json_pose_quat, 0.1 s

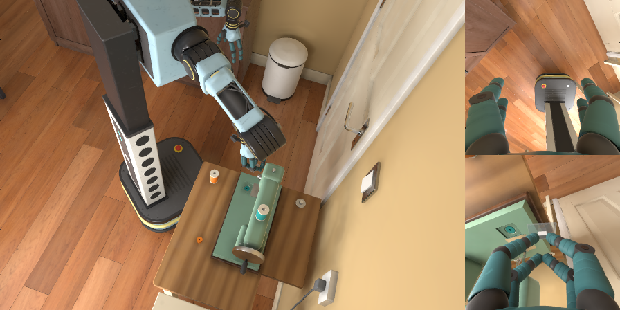R 207 -410 108, 14 -39 -91, 95 32 1, 9, tips 18 -12 130, 19 13 131, -19 7 129, -19 -7 129. L 437 137 120, 0 0 -100, 0 -100 0, 112, tips 19 66 131, 19 -66 131, -19 -66 131, -19 66 131. Base. Camera -312 -855 1308, 33 38 -86, 83 -54 8
{"right": {"position": [0.207, -0.410, 0.108], "rotation": [0.172, 0.571, 0.793, -0.119], "gripper": 0.009, "thumb": [0.018, -0.012, 0.130], "index": [0.019, 0.013, 0.131], "middle": [-0.019, 0.007, 0.129], "ring": [-0.019, -0.007, 0.129]}, "left": {"position": [0.437, 0.137, 0.120], "rotation": [0.001, -1.000, 0.000, 0.001], "gripper": 0.112, "thumb": [0.019, 0.066, 0.131], "index": [0.019, -0.066, 0.131], "middle": [-0.019, -0.066, 0.131], "ring": [-0.019, 0.066, 0.131]}, "base": [0.000, 0.000, 0.000]}

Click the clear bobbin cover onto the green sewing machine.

{"right": {"position": [0.168, -0.429, 0.099], "rotation": [0.179, 0.492, 0.845, -0.104], "gripper": 0.000, "thumb": [0.018, -0.009, 0.130], "index": [0.019, 0.008, 0.129], "middle": [-0.019, 0.008, 0.129], "ring": [-0.019, -0.007, 0.128]}, "left": {"position": [0.437, 0.136, 0.120], "rotation": [0.000, -1.000, 0.000, 0.001]}}
